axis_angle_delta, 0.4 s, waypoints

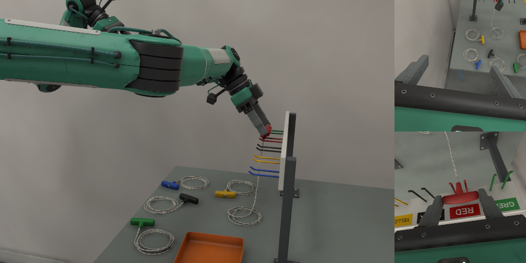R 816 -57 244, 47 -33 -82, 57 82 0, 64. L 509 293 433, 67 -29 -68, -53 -83 -18, 110. Camera 353 -877 511, 30 91 -29, 95 -31 0

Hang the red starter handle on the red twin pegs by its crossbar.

right position: 1.2 -0.7 -1.2; rotation: 0.12 -0.94 0.32 0.2; gripper: 5.4
left position: 0.0 0.0 0.0; rotation: 0.56 -0.82 -0.16 0.1
